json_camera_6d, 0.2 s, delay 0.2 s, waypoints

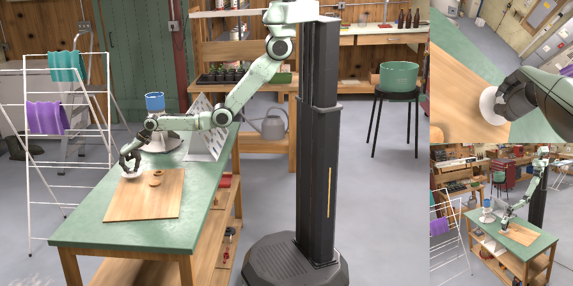R -411 129 2125, 7 92 40, -100 7 1, 16, tips 20 40 148, 30 75 150, 7 74 149, -13 51 68. Base. Camera 982, -7 -92 -39
{"arm": {"position": [-0.411, 0.129, 2.125], "rotation": [0.013, 0.395, -0.918, -0.998, 0.066, 0.014], "gripper": 0.016, "thumb": [0.020, 0.040, 0.148], "index": [0.030, 0.075, 0.150], "middle": [0.007, 0.074, 0.149], "ring": [-0.013, 0.051, 0.068]}, "base": [0.000, 0.000, 0.000]}

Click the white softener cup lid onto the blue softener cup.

{"arm": {"position": [-0.431, 0.036, 2.145], "rotation": [0.012, 0.384, -0.923, -0.998, 0.066, 0.014], "gripper": 0.001, "thumb": [0.024, 0.075, 0.133], "index": [0.028, 0.057, 0.143], "middle": [0.007, 0.058, 0.142], "ring": [-0.013, 0.051, 0.068]}, "base": [0.000, 0.000, 0.000]}
